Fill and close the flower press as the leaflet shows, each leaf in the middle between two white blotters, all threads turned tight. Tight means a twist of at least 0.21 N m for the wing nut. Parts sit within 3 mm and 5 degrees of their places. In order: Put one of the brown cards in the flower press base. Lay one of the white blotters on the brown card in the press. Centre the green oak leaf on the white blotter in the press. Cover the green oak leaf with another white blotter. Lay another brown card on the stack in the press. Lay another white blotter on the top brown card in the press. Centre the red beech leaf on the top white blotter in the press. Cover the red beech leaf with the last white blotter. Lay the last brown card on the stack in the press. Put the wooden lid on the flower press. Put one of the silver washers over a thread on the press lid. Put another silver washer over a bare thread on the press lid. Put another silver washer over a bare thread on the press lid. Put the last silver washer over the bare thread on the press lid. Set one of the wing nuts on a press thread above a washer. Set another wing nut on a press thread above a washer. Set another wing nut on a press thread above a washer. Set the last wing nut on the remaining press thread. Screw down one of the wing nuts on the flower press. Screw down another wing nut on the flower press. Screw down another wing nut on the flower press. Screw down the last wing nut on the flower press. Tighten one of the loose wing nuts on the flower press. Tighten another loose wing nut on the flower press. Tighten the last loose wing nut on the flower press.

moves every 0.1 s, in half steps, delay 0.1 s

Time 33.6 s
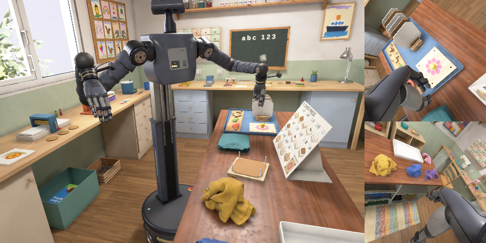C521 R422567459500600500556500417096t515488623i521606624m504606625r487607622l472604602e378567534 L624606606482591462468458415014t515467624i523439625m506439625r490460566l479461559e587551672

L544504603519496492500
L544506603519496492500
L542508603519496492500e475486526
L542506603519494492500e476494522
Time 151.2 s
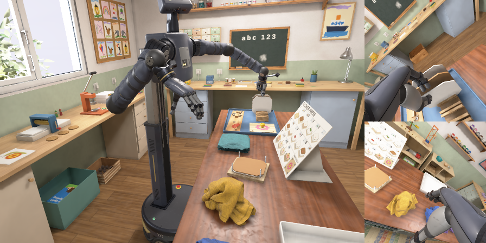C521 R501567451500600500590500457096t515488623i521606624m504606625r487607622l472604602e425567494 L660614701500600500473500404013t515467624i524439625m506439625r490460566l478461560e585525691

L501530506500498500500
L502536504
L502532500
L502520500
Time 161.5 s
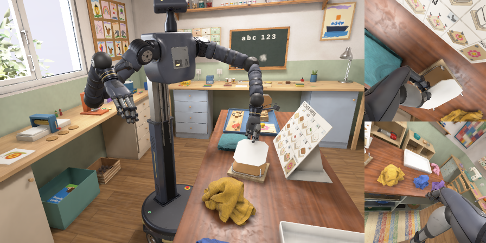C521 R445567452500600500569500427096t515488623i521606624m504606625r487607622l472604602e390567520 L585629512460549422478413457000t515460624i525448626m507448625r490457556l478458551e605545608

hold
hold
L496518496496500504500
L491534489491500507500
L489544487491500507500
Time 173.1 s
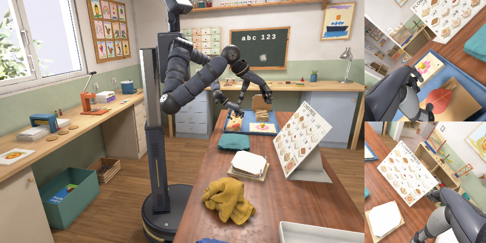C521 R572567482500600500600500507096t515488623i521606624m504606625r487607622l472604602e485567483 L593642637520598494411521540036t515489612i515418613m506457574r490460566l479461559e548547709

hold
hold
hold
L499520508497500492500
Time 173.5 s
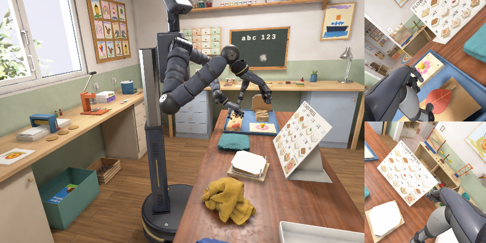C521 R571567482500600500600500507096t515488623i521606624m504606625r487607622l472604602e485567483 L592642637520598494411521540036t515489612i515418613m506457574r490460566l479461559e548548709

L494534516492498481500
L488538515490498477500
L489532509492500479500
L494522503495500487500
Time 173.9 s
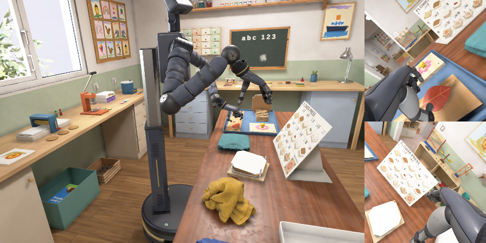C521 R572567482500600500600500507096t515488623i521606624m504606625r487607622l472604602e485567483 L592647639530595490413532538036t515489612i515418613m506457574r490460566l479461559e542555711

hold
hold
hold
hold
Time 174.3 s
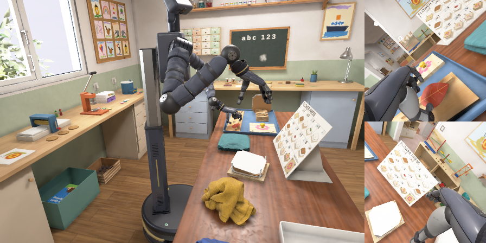C521 R572567482500600500600500507096t515488623i521606624m504606625r487607622l472604602e485567483 L591649639535593488415537538036t515489612i515418613m506457574r490460566l479461559e539559711

hold
L498502500
hold
hold
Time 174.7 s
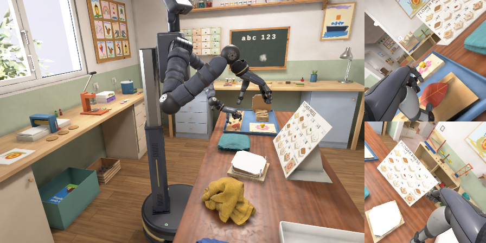C521 R572567482500600500600500507096t515488623i521606624m504606625r487607622l472604602e485567483 L591649639535593488415537538036t515489612i515418613m506457574r490460566l479461559e539559711

hold
hold
hold
Rt517509502i501507497m500503500r500501500 L500502500
Rt548539497i502520490m500516497r499508497l499502499
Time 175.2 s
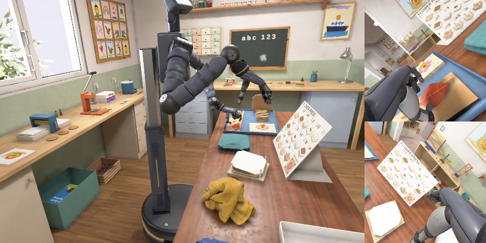C521 R572567482500600500600500507096t516488623i521606624m504606625r487607622l472604602e485567483 L591649639535593488415537538036t515489612i515418613m506457574r490460566l479461559e539559711

Rt558569479i504529482m500529491r498521491l496506496
Rt535587459i505530476m500537482r497525486l492512490
Rt497577456m501528481r496525482l491514488
Rt481547472r497516487l492513487
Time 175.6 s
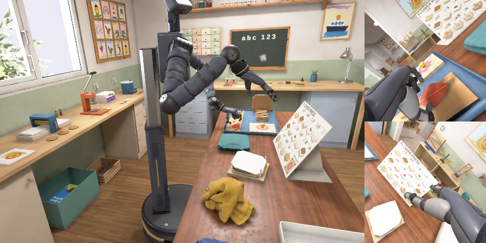C521 R572567482500600500600500507056t579570595i526637604m504644612r485631610l466612597e485567483 L591649639535593488415537538036t515489612i515418613m506457574r490460566l479461559e539559711

Rt484519490i500503496m500505495r499506495l496505495
Rt493502501i497493507m499494506r500498501l498502497
Rt495488509i491463523m499457522r500479513l500492507
Rt488474512i492431525m500411508r504429514l506458516
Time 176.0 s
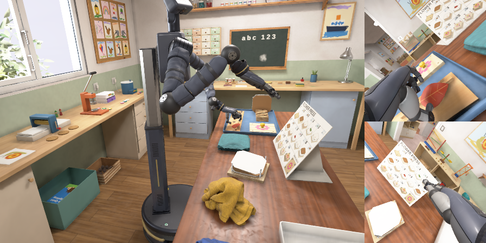C521 R572567482500600500600500507026t560600578i524634607m504646609r483638604l461620589e485567483 L591649639535593488415537538036t515489612i515418613m506457574r490460566l479461559e539559711

Rt477462507i496423513m502408468r507407479l514426498
Rt468457497i499450501m503442452r506430453l515432465
Rt477469495i499479497m502482467r503473454l504464459
Rt488484495i500495499l504493476
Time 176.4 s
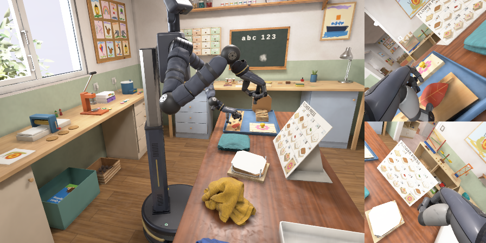C521 R572567482500600500600500507000t531555586i517554626m506545583r490541579l473539576e485567483 L591649639535593488415537538036t515489612i515418613m506457574r490460566l479461559e539559711

Rt495497496i500497499m500500494r500500493l503500494
R502506502t499498499i500497499m500500496l502501496
R507524513500494500500t497498498i500496499
R511546527500488500500
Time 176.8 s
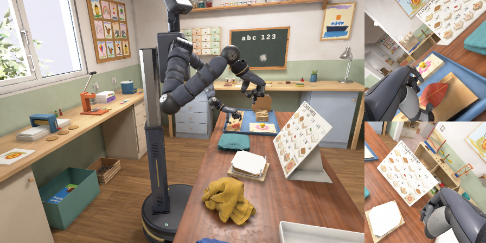C521 R572568482500600500600500507000t523545582i517550625m506544575r490540566l478539561e485567483 L591649639535593488415537538036t515489612i515418613m506457574r490460566l479461559e539559711

R516570542500480500500
R523586554500476500500
R524594559500474500500
R524596559500474500500
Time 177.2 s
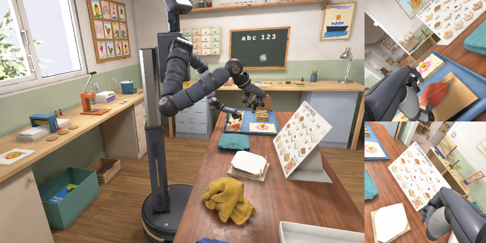C521 R576583492500600500598500522000t521544580i517548625m506543574r490540566l478539560e483571486 L591649639535593488415537538036t515489612i515418613m506457574r490460566l479461559e539559711

R524596559500474500500
R524596559500474498500
R524594559502474498500
R524594559500474500500
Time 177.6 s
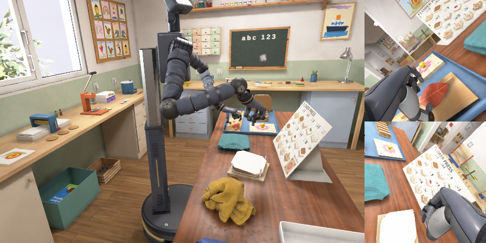C521 R581603505500600500591501541000t521544580i517548625m506543574r490540566l478539560e484575490 L591649639535593488415537538036t515489612i515418613m506457574r490460566l479461559e539559711

R523592552500476500500
R520588544500480498500e520526526
R513580531500486498500e513524527
R508574521500492498500
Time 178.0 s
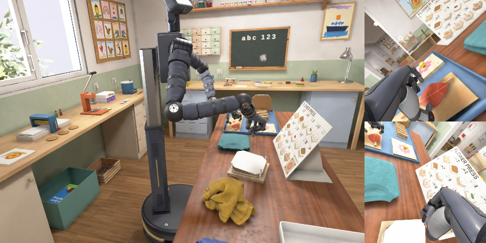C521 R585622516499600500583501555000t521544580i517548625m506543574r490540566l478539560e488580495 L591649639535593488415537538036t515489612i515418613m506457574r490460566l479461559e539559711

R505570511500496498500
R503566506500496500500
R502556502500498500500
R500544500
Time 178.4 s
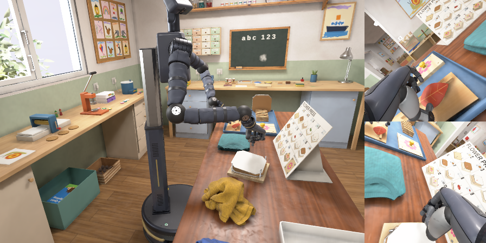C521 R586636518499600500581501558000t521544580i517548625m506543574r490540566l478539560e490584499 L591649639535593488415537538036t515489612i515418613m506457574r490460566l479461559e539559711

R500524500
hold
R500502498
hold
R500504498
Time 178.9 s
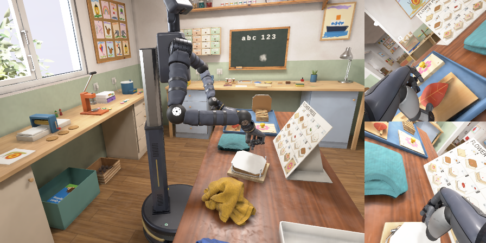C521 R586641518500600500581500558000t521544580i517548625m506543574r490540566l478539560e490585501 L591649639535593488415537538036t515489612i515418613m506457574r490460566l479461559e539559711

R498514496
R495524493502500500500
R493524491
R493516489
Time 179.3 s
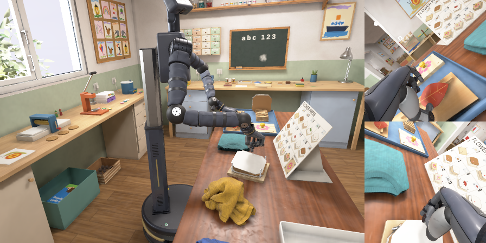C521 R586644517500600500581500558000t521544580i517548625m506543574r490540566l478539560e490585501 L591649639535593488415537538036t515489612i515418613m506457574r490460566l479461559e539559711

R495510489
R497506492
R497504494
R497502494
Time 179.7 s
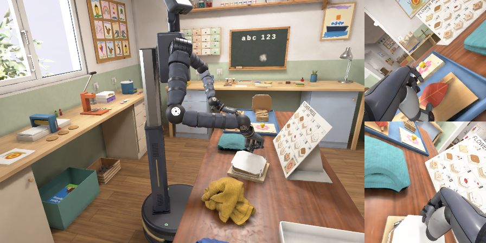C521 R585645515500600500581500558000t521544580i517548625m506543574r490540566l478539560e489585501 L591649639535593488415537538036t515489612i515418613m506457574r490460566l479461559e539559711

R497502494
hold
R498502496
R500502498
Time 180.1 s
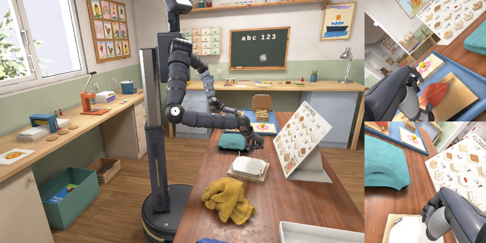C521 R584645514500600500581500558000t521544580i517548625m506543574r490540566l478539560e489584500 L591649639535593488415537538036t515489612i515418613m506457574r490460566l479461559e539559711

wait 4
R500504500
hold
R500504498
R502504498
hold
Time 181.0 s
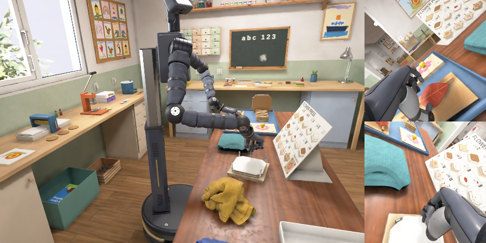C521 R584645514500600500581500558000t521544580i517548625m506543574r490540566l478539560e489584500 L591649639535593488415537538036t515489612i515418613m506457574r490460566l479461559e539559711

hold
R500480500
R498452500e489492489
R497424494500504500500
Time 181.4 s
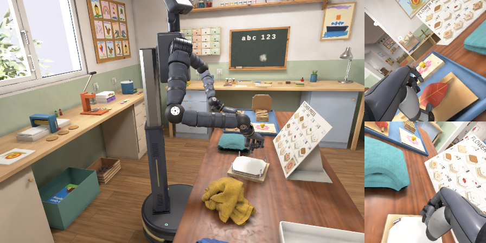C521 R584642514500600500581500558000t521544580i517548625m506543574r490540566l478539560e489584500 L591649639535593488415537538036t515489612i515418613m506457574r490460566l479461559e539559711

R495408485500508500500
R492402475500512500500
R487406467500516500500
R484408458500520500500
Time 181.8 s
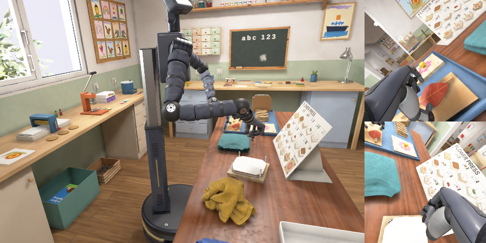C521 R583622510500600500585500552000t521544580i517548625m506543574r490540566l478539560e485580495 L591649639535593488415537538036t515489612i515418613m506457574r490460566l479461559e539559711

R483410452502522500500e482478482
R481410450502524500500
R481412450500524502500
R483412450500524502500
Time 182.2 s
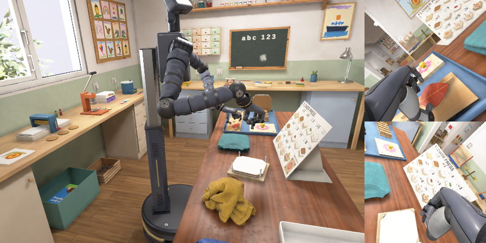C521 R579602500501600501593499537000t521544580i517548625m506543574r490540566l478539560e481575491 L591649639535593488415537538036t515489612i515418613m506457574r490460566l479461559e539559711

R483412450500524500500
R481412450500524500500
R481414452500524502500
R484422458500520502500
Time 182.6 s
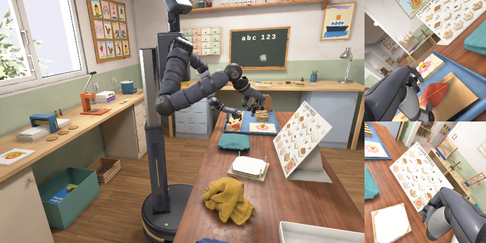C521 R574582490501600500598499520000t521544580i517548625m506543574r490540566l478539560e480570487 L591649639535593488415537538036t515489612i515418613m506457574r490460566l479461559e539559711

R488434463500518500500
R491450471500514500500
R494468481500510502500
R497486490
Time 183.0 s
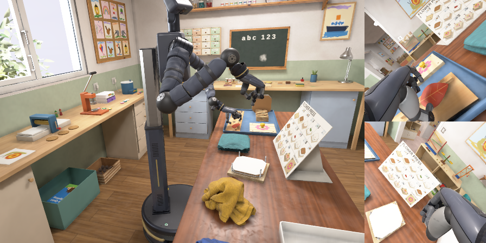C521 R572568482501600500600499507000t521544580i517548625m506543574r490540566l478539560e482565482 L591649639535593488415537538036t515489612i515418613m506457574r490460566l479461559e539559711

R500496496
hold
hold
L502514498
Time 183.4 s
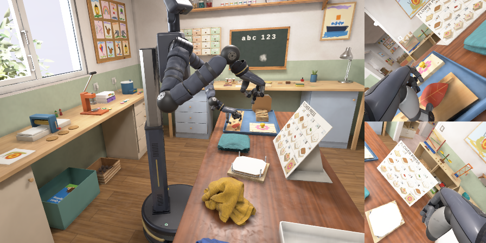C521 R572567482500600500600500507000t521544580i517548625m506543574r490540566l478539560e482565481 L591649639535593488415537538036t515489612i515418613m506457574r490460566l479461559e539559711

L502526498e505510486
L502528498500498498500
L502522498
L504514498
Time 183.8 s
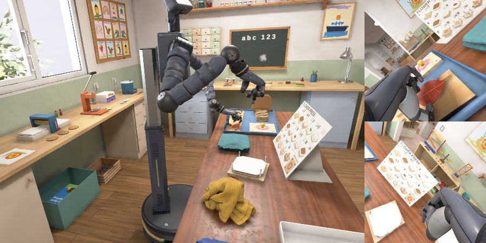C521 R572567482500600500600500507000t521544580i517548625m506543574r490540566l478539560e482565481 L592653639536592488415538537036t515489612i515418613m506457574r490460566l479461559e540561708

L504508498
L508508499
L510508497502500500500t501501501
L510510497503500506500
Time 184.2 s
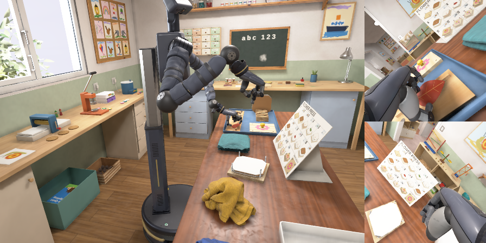C521 R571567482501600500600499507000t521544580i517548625m506543574r490540566l478539560e482565481 L592654639536593488415538537036t514488612i515418613m506457574r490460566l479461559e540562707

L506510499505500513500t501501501
L506510499507500515500
L506510499507500515500
L504510498505500513500
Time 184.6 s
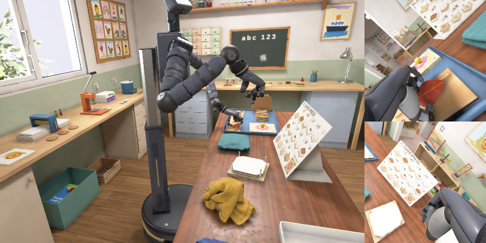C521 R571567482500600500600500507000t521544580i517548625m506543574r490540566l478539560e482565481 L593654638527596492412528538036t515488612i515418613m506457574r490460566l479461559e543560706

L502510498505500511500
L502508498
Lt501501502i500500501
hold
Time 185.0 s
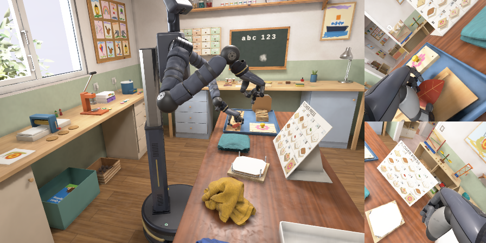C521 R571567482500600500600500507000t521544580i517548625m506543574r490540566l478539560e482565481 L593655638521598495410521539037t515489612i515418613m506457574r490460566l479461559e546557705

hold
Lt501498500i500501500
Lt501495499i501504499m500500499r500500499l500500499
Lt501493499i501507499m500500497r500500497l501500497
hold
Lm500500497r500500497l501499497
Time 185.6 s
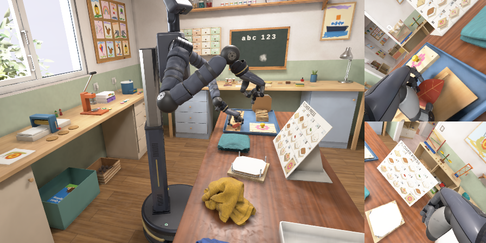C521 R571567482500600500600500507000t521544580i517548625m506543574r490540566l478539560e482565481 L593655638521598495410521539035t515488612i515418613m506457573r490460565l479461558e546557705

Lm500500497r500500497l501499497
Lm500500497r500500497
Lm500500497r500500497l500500498
hold
Lm500500497r500499497l500500498
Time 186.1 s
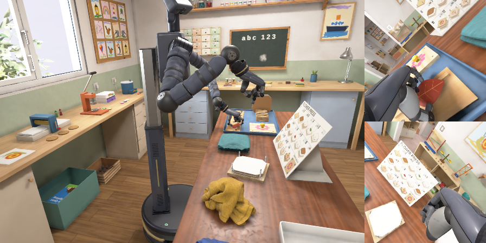C521 R571567482500600500600500507000t521544580i517548625m506543574r490540566l478539560e482565481 L593655638521598495410522539035t515488612i515419613m506457567r490460559l479460553e546557705

hold
L502504500m500500497l500499498
L502500500m500499498r499499499
L502496500
L502492500
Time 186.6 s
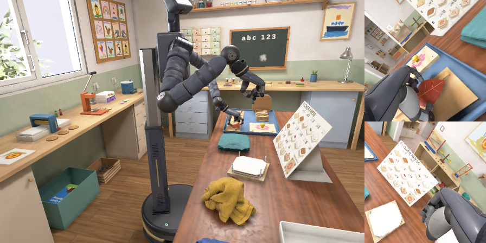C521 R572567482500600500600500507000t521544580i517548625m506543574r490540566l478539560e482565481 L593655638521598495410521539036t515488612i515419613m506456564r490459557l479459551e546557705

L500486500m500499499r500499499l500499500e507482507
L500476500
L500472500500500502500
L500474500
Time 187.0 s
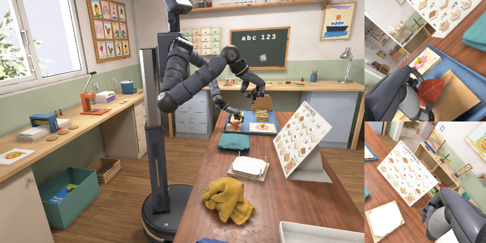C521 R572567482500600500600500507000t521544580i517548625m506543574r490540566l478539560e483565481 L593650638521598495410522539036t515488612i515419613m506455563r490458556l478458551e547554706

L500482500
L500492500
hold
hold
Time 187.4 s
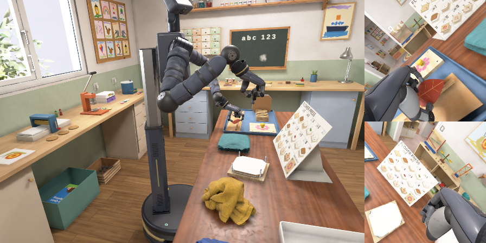C521 R572567482500600500600500507000t521544580i517548625m506543574r490540566l478539560e483565481 L593647638521598495410521539036t515488612i515419613m506455563r490458556l478458551e547551708

hold
hold
hold
L502504498
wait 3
L500484500
L500468500e507472511
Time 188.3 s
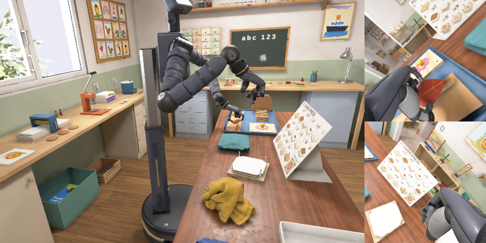C521 R572567482500600500600500507000t521544580i517548625m506543574r490540566l478539560e483565481 L593647638521598495410521539036t515488612i515419613m506455563r490458556l478458551e547552708

L502466500
L500474500
L500486500
hold
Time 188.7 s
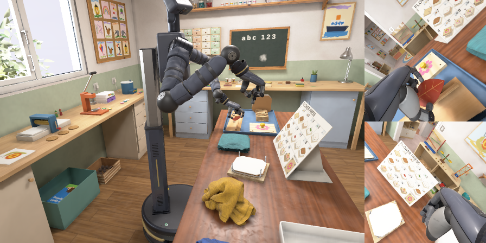C521 R572567482500600500600500507000t521544580i517548625m506543574r490540566l478539560e483565481 L593640638521598495410521539036t515488612i515419613m506455563r490458556l478458551e548547710

hold
hold
B500500498
B500500491
B500500480
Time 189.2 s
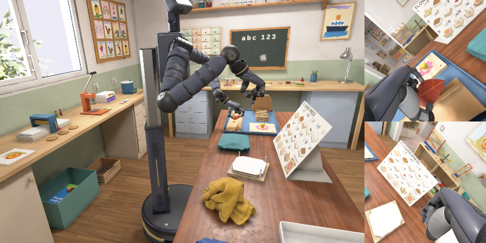C521 R571567482500600500600500506000t521544580i517548625m506543574r490540566l478539560e482565481 L594640638521598495410521539036t515488612i515419613m506455563r490458556l478458551e548546710

R498504498 L500502498 B500500468
B500500458
R498504496 L500502496 B500500449
B500500441
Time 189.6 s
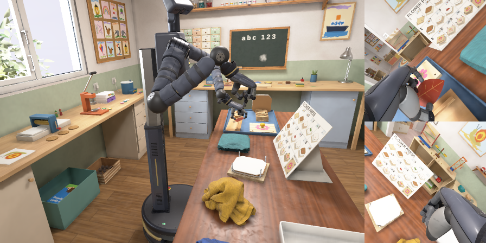C521 R558568473500600500600500496000t521544580i517548625m506543574r490540566l478539560e472565482 L597640626520598493415521548036t515488612i515419613m506455563r490458556l478458551e557546704

R498502498 L500502498 B500500434
B500500428
B500500424
B500500421
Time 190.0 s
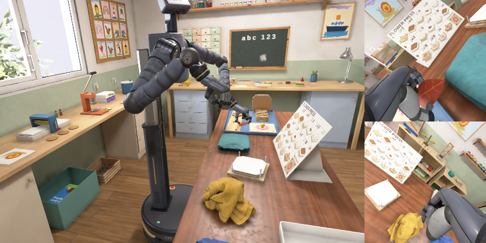C521 R528567459501600500597499476000t521544580i517548625m506543574r490540566l478539560e450564484 L597639601519598489426522564036t515488612i515419613m506455563r490458556l478458551e575546686

L515510495 B500500419
B500500419
R500502500 B501500420
B501500422
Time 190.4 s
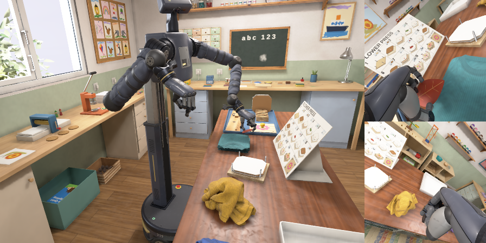C521 R497568449500600500589500454000t521544580i517548625m506543574r490540566l478539560e423564493 L597640571515598485443521580036t515488612i515419613m506455563r490458556l478458551e592546660

B500500427
B499500433
B499500440
B500500449
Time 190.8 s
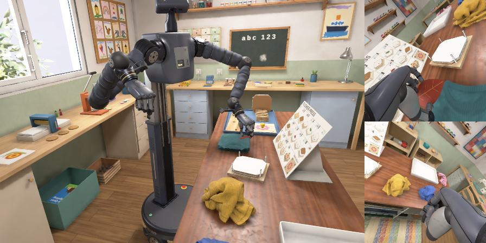C521 R462568450501600500577499436000t521544580i517548625m506543574r490540566l478539560e400565509 L586639548512598482462521590036t515488612i515419613m506455563r490458556l478458551e603547634

L510506501 B500500458
B500500468
R514498503 B500500478
R514498503 B500500489
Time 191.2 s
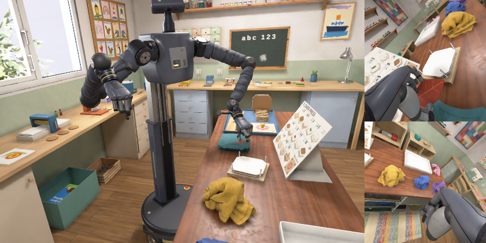C521 R444568452501600500569499428000t521544580i517548625m506543574r490540566l478539560e389565520 L579639535510598481472521594036t515488612i515419613m506455563r490458556l478458551e606546618

R514500501 L510506503
hold
hold
hold
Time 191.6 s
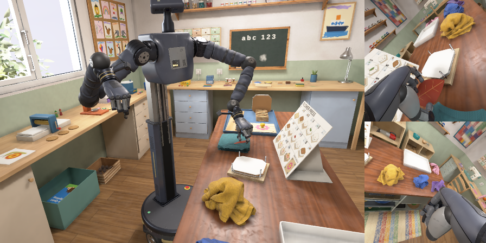C521 R443568453501600500568499427000t521544580i517548625m506543574r490540566l478539560e387564520 L579639534509598481473521594036t515488612i515419613m506455563r490458556l478458551e607546617

hold
hold
hold
hold
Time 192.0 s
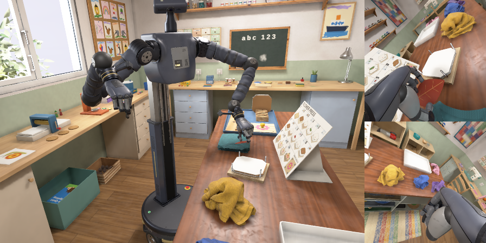C521 R445567453500600500568500427000t521544580i517548625m506543574r490540566l478539560e387565521 L580640535509598481473521594036t515488612i515419613m506455563r490458556l478458551e606546616

L494500495500498500500
L496498478502488502500
L500498458506476505500
L501498444507468507500
